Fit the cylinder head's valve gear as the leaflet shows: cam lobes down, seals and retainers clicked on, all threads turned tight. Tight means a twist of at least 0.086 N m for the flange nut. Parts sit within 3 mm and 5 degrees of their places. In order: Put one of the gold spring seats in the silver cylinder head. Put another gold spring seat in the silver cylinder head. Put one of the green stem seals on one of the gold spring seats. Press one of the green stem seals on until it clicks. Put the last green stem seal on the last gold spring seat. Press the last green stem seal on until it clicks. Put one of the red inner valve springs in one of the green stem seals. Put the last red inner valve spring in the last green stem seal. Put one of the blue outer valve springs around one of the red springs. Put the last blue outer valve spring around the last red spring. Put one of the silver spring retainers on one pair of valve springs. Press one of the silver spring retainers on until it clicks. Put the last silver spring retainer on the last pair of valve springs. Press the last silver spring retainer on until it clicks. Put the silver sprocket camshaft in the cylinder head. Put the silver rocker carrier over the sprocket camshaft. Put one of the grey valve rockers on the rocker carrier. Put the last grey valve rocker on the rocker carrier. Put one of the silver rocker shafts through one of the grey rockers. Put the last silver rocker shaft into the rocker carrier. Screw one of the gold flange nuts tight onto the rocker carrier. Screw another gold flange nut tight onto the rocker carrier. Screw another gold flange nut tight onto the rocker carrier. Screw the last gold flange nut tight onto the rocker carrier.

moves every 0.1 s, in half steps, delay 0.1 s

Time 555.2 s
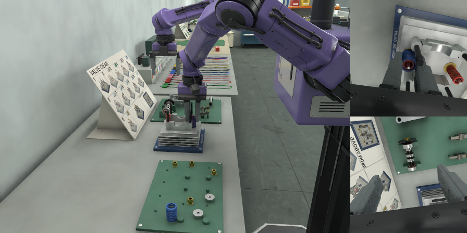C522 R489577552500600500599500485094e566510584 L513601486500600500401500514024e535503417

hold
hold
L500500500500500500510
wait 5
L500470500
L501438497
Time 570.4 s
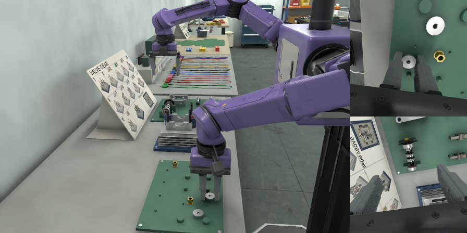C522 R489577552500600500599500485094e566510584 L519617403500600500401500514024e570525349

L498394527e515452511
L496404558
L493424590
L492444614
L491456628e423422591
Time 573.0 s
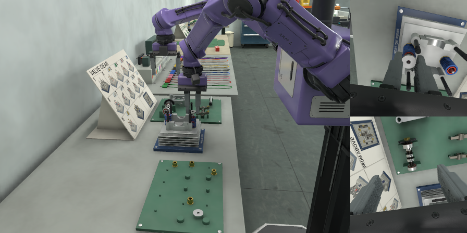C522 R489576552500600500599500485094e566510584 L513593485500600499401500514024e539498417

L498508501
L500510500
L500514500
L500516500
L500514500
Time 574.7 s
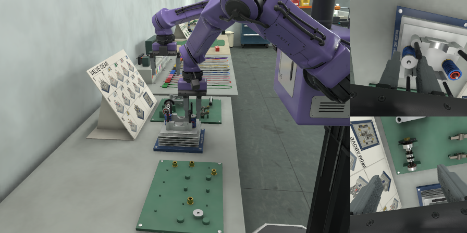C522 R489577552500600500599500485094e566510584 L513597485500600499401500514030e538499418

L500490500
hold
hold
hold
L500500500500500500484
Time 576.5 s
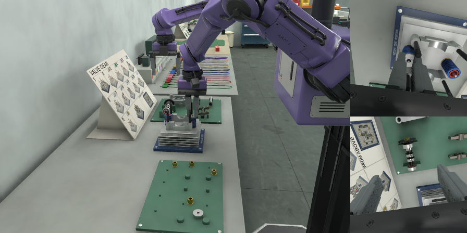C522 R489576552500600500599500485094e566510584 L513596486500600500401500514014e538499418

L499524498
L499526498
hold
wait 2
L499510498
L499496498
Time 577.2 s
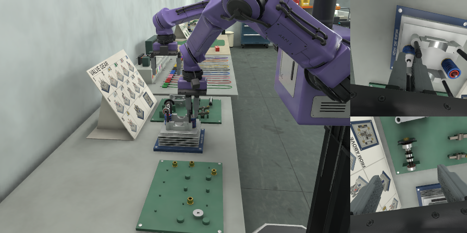C522 R489576552500600500599500485094e566510584 L513597486500600500401500514013e538499418

L499494498
L500494500500500500518
L502502499
L502510499
L500512500
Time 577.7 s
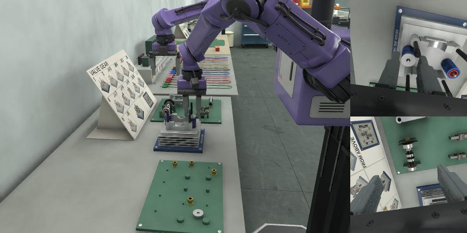C522 R489576552500600500599500485094e566510584 L513596485500600500401500514031e539499418

hold
hold
hold
hold
hold
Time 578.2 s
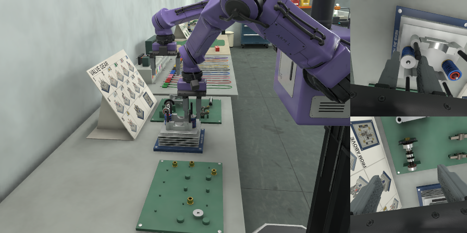C522 R489576552500600500599500485094e566510584 L513598485500600500401500514031e538499419

hold
L500500500500500500490
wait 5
L500498500
L500496500
hold
hold
L500496500500500500506
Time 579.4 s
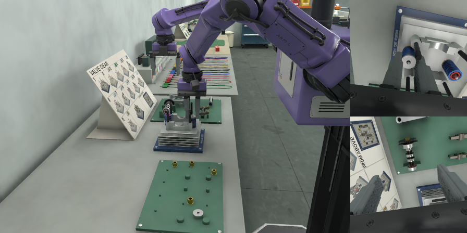C522 R489577552500600500599500485094e566510584 L513598485500600499401500514023e538499419

hold
hold
hold
hold
hold
L502470499e505492487
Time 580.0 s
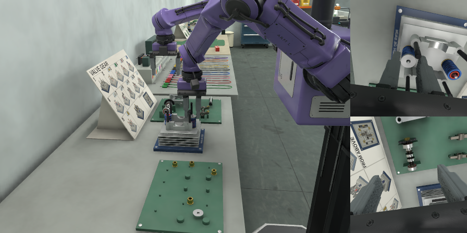C522 R489577552500600500599500485094e566510584 L513597486500600499401500514029e538499419

L501440497e514482477
L501416491
L500414480500498500500
L499438452500494500500
L500470424500490500507
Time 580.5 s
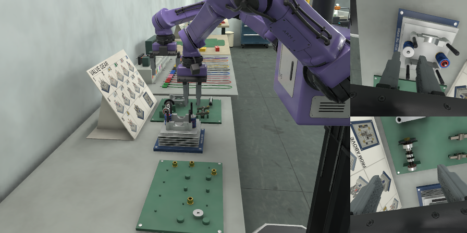C522 R489577552500600500599500485094e566510584 L513583483500600500401500514029e542495414

L498500397500486500500e522492413
L497518380500484500500
L498530373499484498500
L498538373499484498500
L499540374500484500500
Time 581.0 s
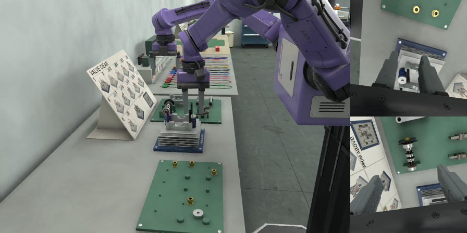C522 R489576552500600500599500485094e566510584 L512584460500600500400500503036e548492395

L498542373498484501500e535524407
L498542373498482501500e537530408
L498542373497482499500
L498542373499484498500
L498542373500484500500
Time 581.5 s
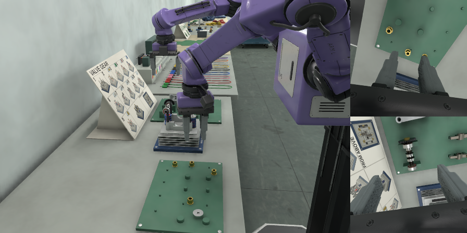C522 R489576552500600500599500485094e566510584 L511593432500600501401500490036e555498375

L497542371498484501500e555548420
L497542371498484501500e558552426
L497542371497484499500e557554435
L496542373497484499500e556552444
L497538386497484499500e547542458
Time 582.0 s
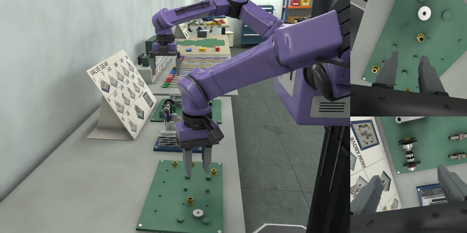C522 R489577552500600500599500486094e566510584 L511602404500600501402500478036e568509357

L498532403498486501500e537522475
L499520435
hold
L500502489
hold
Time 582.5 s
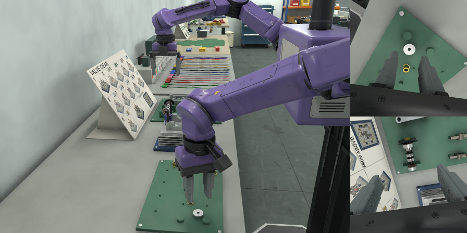C522 R489576552500600500599500485094e566510584 L510608389500600501404500471036e576514351

hold
L499520498497500499500
L499538498
L499554498
L497554499e479528496
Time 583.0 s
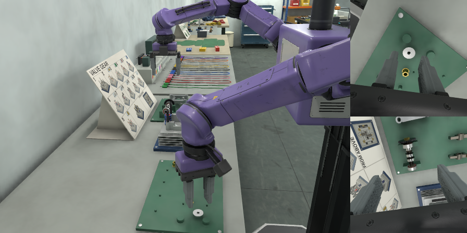C522 R489576552500600500599500485094e566510584 L510612388500600500404500471036e574515351

L500544500e483526496
L500530500e491520495
L500516500
hold
hold
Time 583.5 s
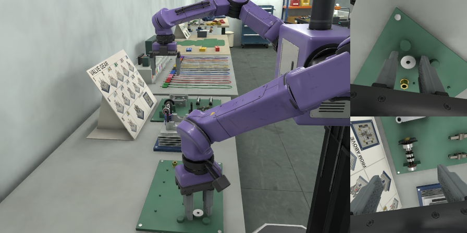C522 R489576552500600500599500485094e566510584 L510619388500600500404500471036e570520351

hold
hold
L502500499500500500485
hold
L500500500
hold
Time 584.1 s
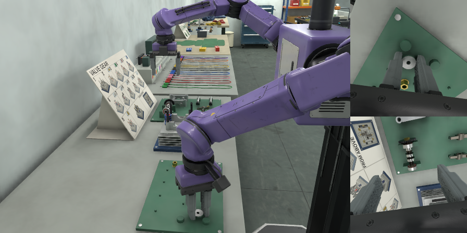C522 R489576552500600500599500485094e566510584 L510620388500600500404500471024e570520350

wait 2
L500472500
L501442502
L497412514e524458510
L496404532500502500500e515454515
L490416563500508500500e488454529
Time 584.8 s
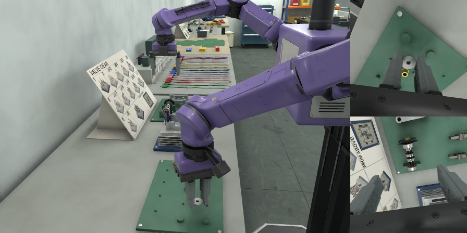C522 R489576552500600500599500485094e566510584 L510609389500600500404500471024e573515351

L484436589499512498500e461454541
L479456609499514498500e438456554
L477466620500514500500e430458565
L477470625500516500500e429460573
L478472627502516499500
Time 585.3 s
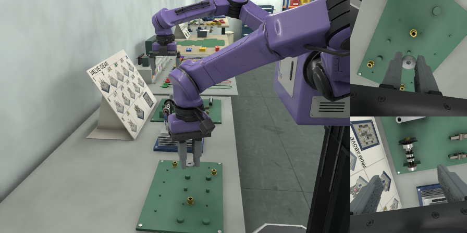C522 R489577552500600500599500485094e566510584 L506597410500600498402500480024e565505361

L478472627502516499500
L476472628503516501500
L477472629503516501500
L476472628503516501500e448488587
L476470628503514501500e452494587
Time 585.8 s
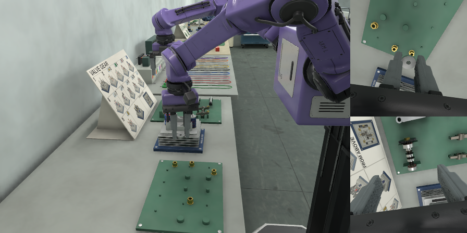C522 R489577552500600500599500485094e566510584 L501590438500600498400500492024e551497380

L475470626503514501500e457500588
L476472628503514501500e461504593
L476474628502516499500e463508596
L476480628502516499500e464514600
L476488628501516502500e467522601
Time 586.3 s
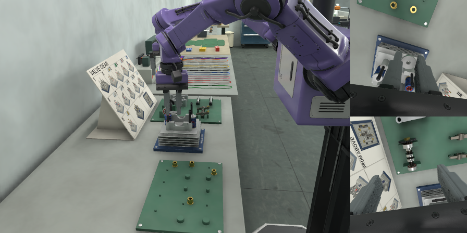C522 R489576552500600500599500485094e566510584 L496584466501600499400501503024e542497401

L476496623501514502500
L477504614501514502500
L482520586503510501500
L487538557503506501500
L492552527
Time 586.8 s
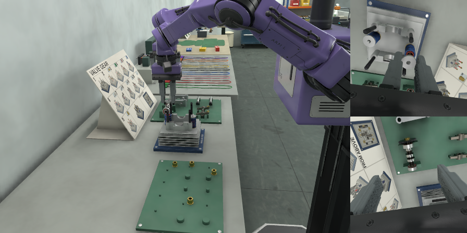C522 R489577553500600500599500485094e566510584 L492585490501600499401501514024e536503422

L495554509
L497538499
L499520498
hold
hold
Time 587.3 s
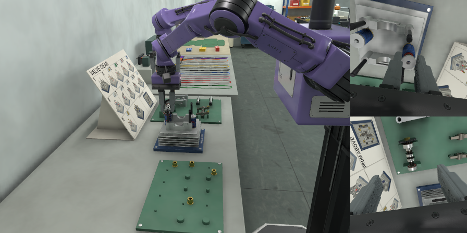C522 R489577552500600500599500485094e566510584 L491593492500600499401500514024e533508426

hold
L500502500
L500504500
L500508500
L500510500
L500514500
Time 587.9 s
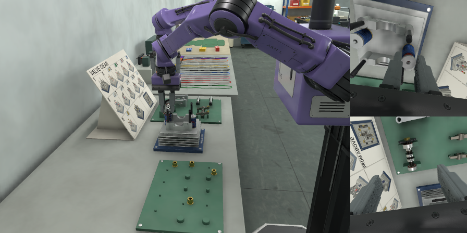C522 R489577552500600500599500485094e566510584 L491594492500600500401500514024e533508427

L500516500
L500514500
L500512500
hold
hold
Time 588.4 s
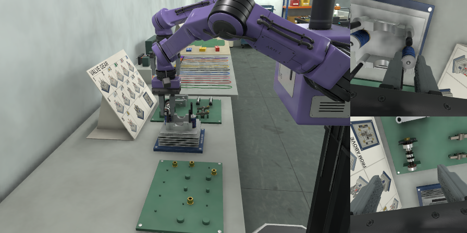C522 R489577552500600500599500485094e566510584 L491597492500600500401500514024e532510427

hold
L500500500500500500506
hold
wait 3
L500494500
L500488500
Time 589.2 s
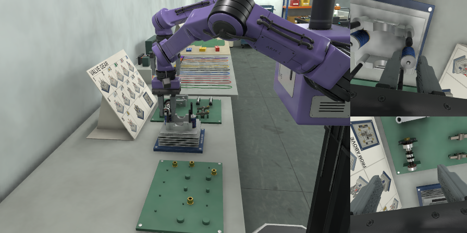C522 R489577552500600500599500485094e566510584 L491598492500600500401500514030e532510427

L500486500
hold
L502496499
hold
hold
hold
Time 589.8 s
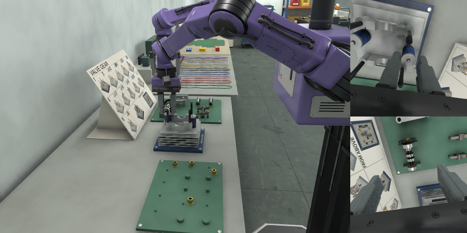C522 R489577552500600500599500485094e566510584 L491596492500600500401500514030e533509427

L500500500500500500484
hold
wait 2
L500502500
L500506500
L500506500
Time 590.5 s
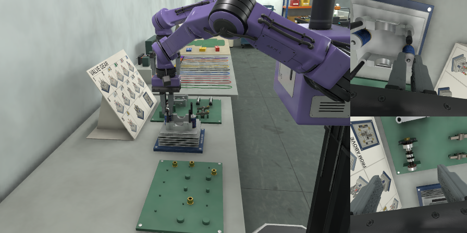C522 R489577552500600500599500485094e566510584 L491596492500600500401500514014e533509427

hold
L500502500
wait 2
L500506500
L500512500
L500516500
L500522500
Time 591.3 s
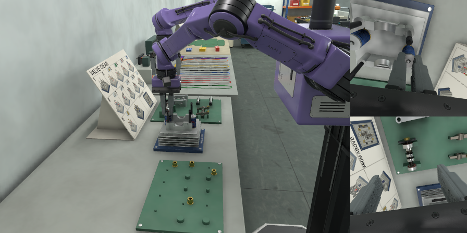C522 R489576552500600500599500485094e566510584 L491596492500600500401500514014e533509427

L500526500
L500528500
hold
hold
hold
L500510500e496506495
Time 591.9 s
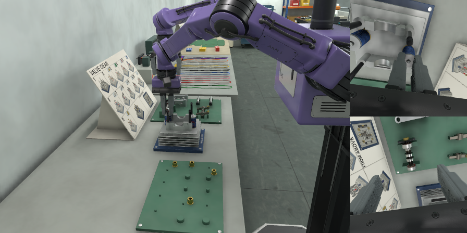C522 R490576552500600500599500486094e566510584 L491597492500600500401500514014e533510427

L500496500
L500494500
L500494500500500500517
L502502499
L502510499
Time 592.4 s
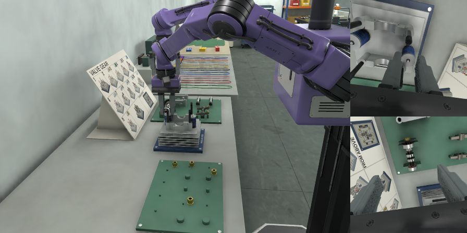C522 R489577552500600500599500485094e566510584 L491596492500600500401500514031e532510427

hold
hold
hold
hold
hold
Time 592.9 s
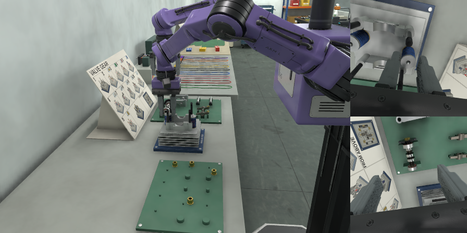C522 R489577552500600500599500485094e566510584 L491598492500600500401500514031e532510427

hold
hold
L500500500500500500490
L500500500
hold
hold
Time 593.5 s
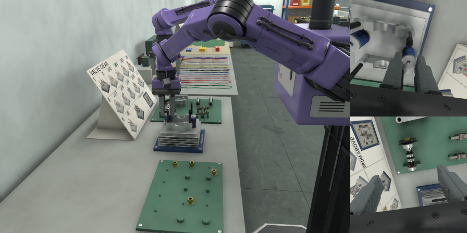C522 R489576552500600500599500485094e566510584 L491598492500600500401500514024e532510427

hold
hold
L500498500
L500496500
hold
hold
L500496500500500500506
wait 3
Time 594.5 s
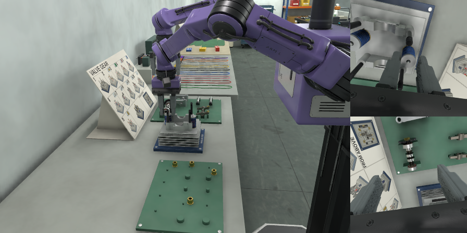C522 R489576552500600500599500485094e566510584 L491597492500600499401500514030e532510427

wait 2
R502528499 L500470500
R502558499 L500440496
R500592500500498500500 L502424480
R500606500500498500460e482542508 L509434459500502500500
R502604499500498500460e481544506 L514458425
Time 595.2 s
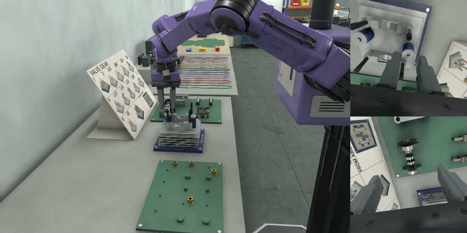C522 R489585552500600500599500486094e564512585 L491589491500600499401500514030e534506425

R501586497500500500467e484536504 L516482395500504500494
R499550498 L521504374500504500500
R499522498501500502500 L523516369500506500500e523488384
L524528368e523500386
L523536369499504498500
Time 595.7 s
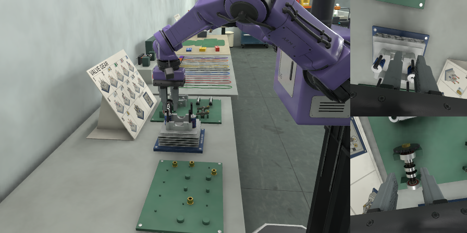C522 R489601552500600500599500486041e561519585 L494585470499600500401499517024e539499405

L523544371499504498500
L523546371497504499500
L523546371497506499500e540526400
L523544371e544534399
L521544370500504500500
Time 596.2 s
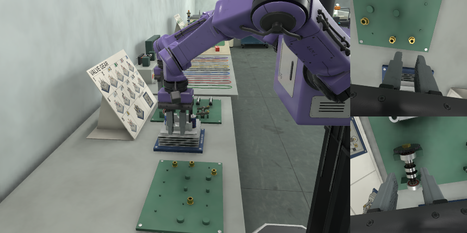C522 R489601552500600500599500486041e561519586 L499593441500600500402500520024e546502382

L521546370500504500500
L523546369
L522544373497504499500e567560413
L521540385497504499500e566562424
L518536403497504499500
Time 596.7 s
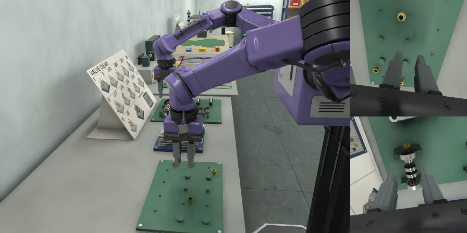C522 R489601552500600500599500486041e561519586 L504603413499600501403499523024e559512360

L513524438
L506512469
hold
hold
hold
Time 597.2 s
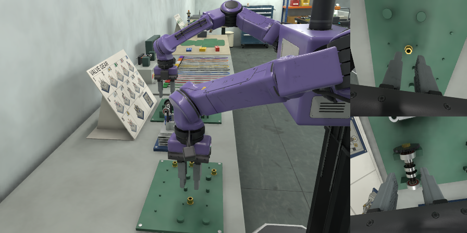C522 R489601552500600500599500486041e561519586 L506607400500600500403500524024e567520352

R502522499
R504544500
R503564501
R501568502
R500556500
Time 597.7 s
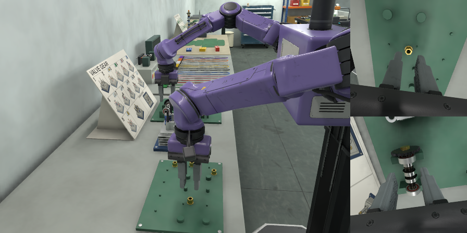C522 R489608552500600500599500486041e560521585 L506608400500600500403500524024e567520352

R500540500
R502522499
hold
hold
R500500500
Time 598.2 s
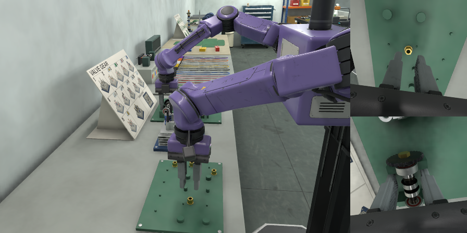C522 R489616552500600500599500486041e558525585 L506608400500600499403500524024e567520352

hold
R500500500500500500475
hold
hold
hold
